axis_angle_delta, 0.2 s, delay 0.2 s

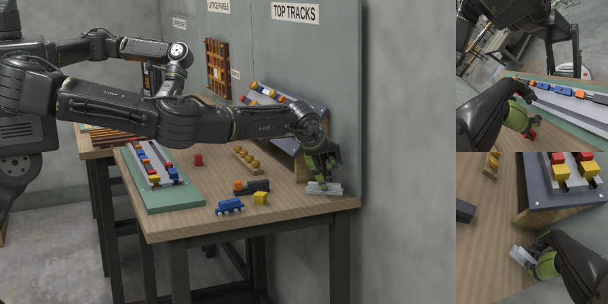R 705 -210 25, 21 -11 -97, 56 83 3, 9, tips 15 36 124, 24 60 125, 6 59 125, -10 40 63, -21 40 56. L 403 219 113, 0 0 -100, 67 74 0, 30, tips 15 -24 124, 24 -69 125, 7 -69 125, -10 -41 66, -22 -39 59. Base. Camera 102 -1449 516, 27 92 -28, 95 -30 -6

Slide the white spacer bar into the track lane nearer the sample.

right position: -2.1 0.8 3.2; rotation: 0.07 -0.03 -1.00 4.6; gripper: 0.0; thumb: 0.2 2.0 -0.8; index: -0.2 -1.0 -0.4; middle: -0.1 -1.0 -0.5; ring: 0.0 0.0 -0.4; little: 0.0 0.1 -0.3
left position: 0.0 0.0 0.0; gripper: 3.0; thumb: -0.1 0.0 0.0; index: 0.0 0.0 0.0; middle: 0.0 0.0 0.0; little: 0.1 0.0 0.0
base: 0.0 0.0 0.0
